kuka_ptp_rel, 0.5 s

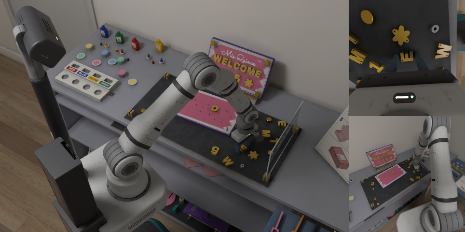R joints 11 45 107 0 28 -102, 567 -102 24, 0 0 -100, -100 0 0, 47. Torso joints 533. Base. Camera -318 -828 1487, 40 54 -74, 77 -63 -5

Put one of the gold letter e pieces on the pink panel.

PTP_REL {A1 -0.02, A2 0.37, A3 -0.25, A4 0.00, A5 -0.07, A6 0.10}
GRIP(23.6)
